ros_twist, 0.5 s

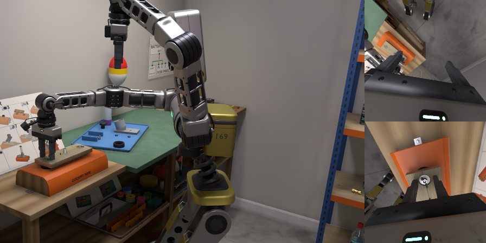R 579 -28 117, 0 0 -100, 83 -56 0, 40. L 308 147 514, 0 0 -100, 0 100 0, 110. Base. Camera 241 1430 696, -11 -95 -28, -99 10 7

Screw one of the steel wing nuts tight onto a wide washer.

right_twist: {linear: {x: 0.000, y: -0.001, z: -0.001}, angular: {x: 0.01, y: 0.01, z: 2.24}}
right_gripper: {position: 0.040}
left_twist: {linear: {x: 0.000, y: 0.000, z: 0.000}, angular: {x: 0.00, y: 0.00, z: 0.00}}
left_gripper: {position: 0.110}
cmd_vel: {linear: {x: 0.000, y: 0.000}, angular: {z: 0.000}}
